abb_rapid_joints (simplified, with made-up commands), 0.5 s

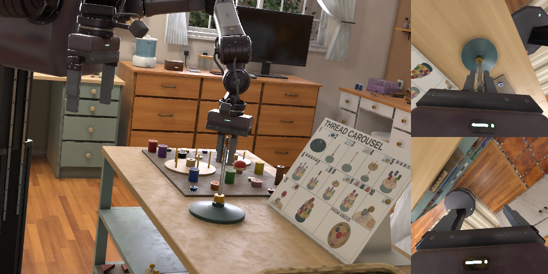R joints 6 125 0 127 -71 31 131, 366 -355 340, -1 0 -100, 0 -100 0, 110. L joints 106 25 -123 96 -63 10 -111, 503 138 154, 0 1 -100, -100 1 0, 19. Torso joints 822. Base. Camera 893 -1320 542, -29 93 -22, 94 32 13
T_ROB_R: MoveAbsJ [6.1,124.8,-0.4,127.4,-71.0,30.8,130.8], v10, fine, tool0;
T_ROB_R: g_MoveTo 110.0;
T_ROB_L: MoveAbsJ [105.5,25.1,-123.1,96.3,-63.3,10.1,-111.1], v10, fine, tool0;
T_ROB_L: g_MoveTo 19.2;
Set_torso [822.2];
Set_base [0.0,0.0,0.0];

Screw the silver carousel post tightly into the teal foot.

T_ROB_R: MoveAbsJ [6.2,124.7,-0.5,127.5,-71.0,30.8,130.8], v10, fine, tool0;
T_ROB_L: MoveAbsJ [97.3,28.9,-111.6,94.6,-72.0,4.1,-47.5], v100, fine, tool0;
Set_base [0.1,0.0,0.0];
